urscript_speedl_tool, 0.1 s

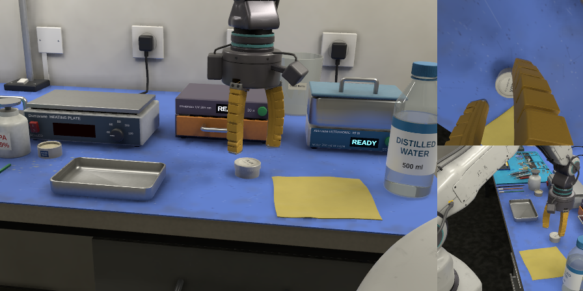R 52 248 731, 0 100 0, 53 0 85, 55. Camera 300, 1 33 95, 100 -2 0

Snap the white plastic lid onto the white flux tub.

speedl(in_tool([-0.004, 0.001, -0.156, 0.00, 0.00, 0.00]), a=5)
rq_move(52)
